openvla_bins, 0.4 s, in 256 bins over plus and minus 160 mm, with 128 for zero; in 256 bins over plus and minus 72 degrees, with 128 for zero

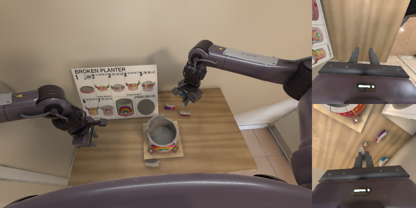R 154 -9 682, 1 56 83, -60 -66 45, 10. L -274 162 587, 1 57 82, 8 82 -57, 30. Base. Camera 700, 0 -57 -82

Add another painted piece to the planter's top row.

88 160 106 128 172 194 0 122 147 151 128 128 129 70 128 128 128
